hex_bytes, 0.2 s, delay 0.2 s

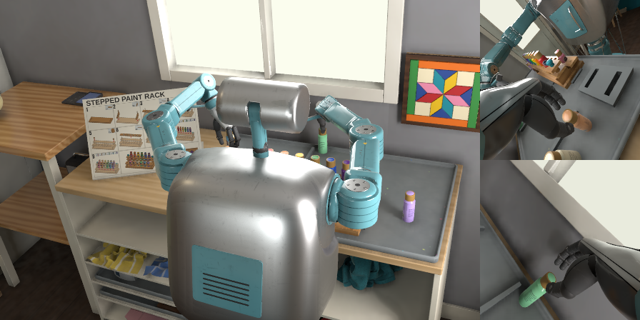R 209 955 1734, 3 94 34, 8 -34 94, 39, tips 15 20 125, 24 74 125, 6 74 126. L -138 958 1658, 0 100 -1, -71 0 70, 39, tips 15 -20 125, 24 -74 125, 6 -74 125. Base. Camera 1082, -5 53 85, 100 10 0

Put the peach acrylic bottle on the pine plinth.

80080080080080080097F8008008008008008008008008008007F7847800800800BC88027E680080081A800800821800800800800
